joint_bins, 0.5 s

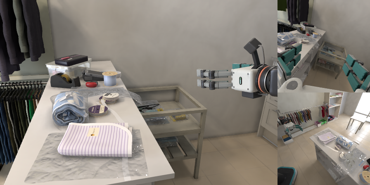R joints 38 44 159 -79 86 -93, 307 -531 246, -56 -81 -19, -83 56 3, 120. Torso joints 267. Camera 967 -387 429, -79 -50 -36, -54 84 1

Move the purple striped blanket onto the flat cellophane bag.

147 122 107 159 50 92 255 128
